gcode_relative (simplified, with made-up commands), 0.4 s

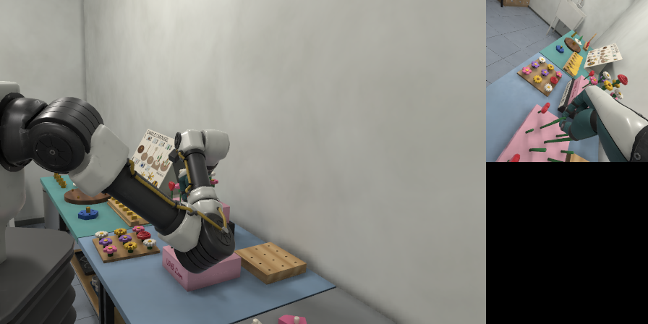R 484 -334 201, 0 0 -100, 84 54 0, 0, tips 15 37 124, 16 55 125, 6 44 69, -10 41 61, -21 40 55. Base. Camera -632 -452 587, 98 -3 -22, -2 -100 5

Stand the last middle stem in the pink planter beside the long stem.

G91 G1 X7.3 Y0.8 Z-2.1 A0.0 B0.0 C0.0 S0.5
